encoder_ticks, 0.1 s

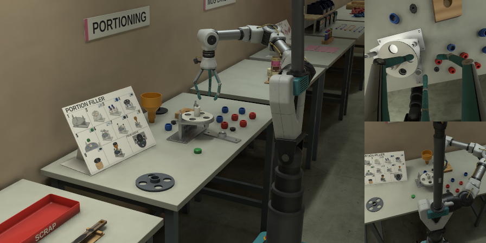R joints 121 49 -107 101 -73 91 0, 500 -183 178, 0 -1 -100, -65 -76 1, 72, tips 0 -43 199, 37 21 199, -36 21 199. Torso joints 299. Base. Camera -580 1940 900, 47 -81 -34, -87 -50 0
3422,2604,834,3201,1216,3079,2053,72,0,-43,199,37,21,199,-36,21,199,299,0,0,2048

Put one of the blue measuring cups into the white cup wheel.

3411,2703,811,3212,1173,3079,1965,73,0,-43,199,37,22,199,-36,21,199,298,0,0,2048
